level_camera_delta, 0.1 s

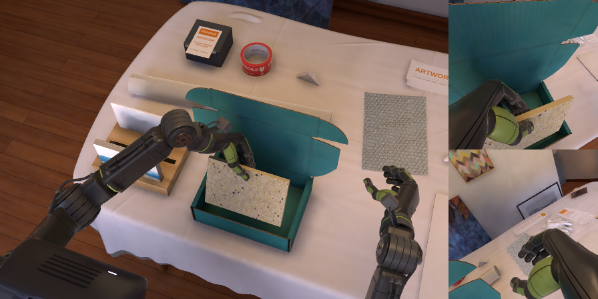R 265 1097 600, -41 47 78, 88 -1 47, 34, tips 15 22 124, 21 71 125, 4 72 125, -12 73 122, -28 74 109. L -21 1148 655, 43 75 -50, -44 -31 -84, 6, tips 15 -33 124, 21 -55 126, 4 -54 125, -12 -51 122, -28 -50 110. Base. Camera 1353, -6 85 53, 100 7 0

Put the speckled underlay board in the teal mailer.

R500500500500500500501t500500500i500500500m500500500r500500500l500501500 L501534500495500502494t499483494i499512495m500502499r501503499l500499500 B500500500
